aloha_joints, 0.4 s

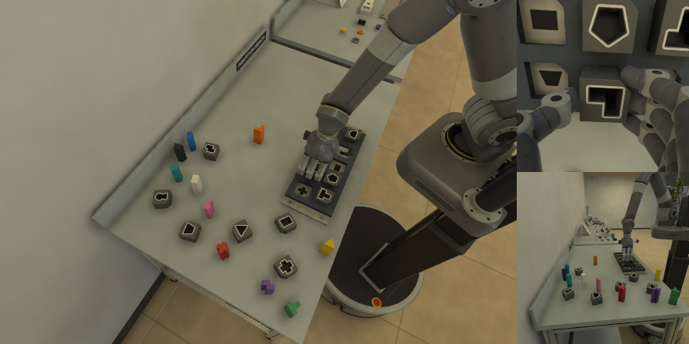R joints -46 33 -6 132 9 18 -89, 351 247 76, 0 0 -100, -39 92 0, 48, tips 0 -35 175, 30 27 176, 0 37 178, -30 35 178. Torso joints 881. Base. Camera 65 776 927, 39 -35 -85, -63 -78 3
[-0.809, 0.572, -0.113, 2.309, 0.149, 0.314, -1.560, 0.32, 0.000, -0.035, 0.175, 0.030, 0.027, 0.176, 0.000, 0.037, 0.178, -0.030, 0.035, 0.178, 0.881, 0.000, 0.000, 0.000]

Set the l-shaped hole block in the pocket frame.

[-0.781, 0.582, -0.090, 2.312, 0.159, 0.287, -1.573, 0.22, 0.000, -0.020, 0.171, 0.030, 0.025, 0.176, 0.000, 0.023, 0.176, -0.030, 0.024, 0.176, 0.881, 0.000, 0.000, 0.000]
